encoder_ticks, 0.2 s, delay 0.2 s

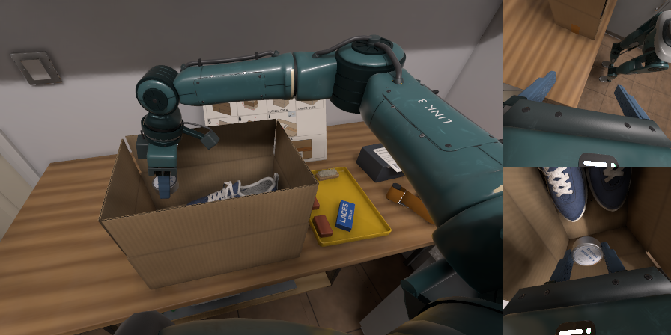R joints 98 18 -99 87 98 -72 -12, 497 3 193, 8 20 -98, -98 19 -4, 52. L joints 87 82 -68 90 125 -100 -73, 400 393 315, 1 -58 -82, -100 0 -1, 110. Torso joints 482. Base. Head -23 42. Camera 107 -32 547, 68 -29 -67, -39 -92 0
3159,2257,925,3037,3160,1232,1913,52,3035,2978,1269,3072,3470,913,1215,110,482,0,0,2048,1786,2526

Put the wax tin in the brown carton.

3071,2185,810,2988,2932,1398,2002,42,3037,2978,1270,3071,3471,910,1217,110,481,0,0,2048,1787,2526
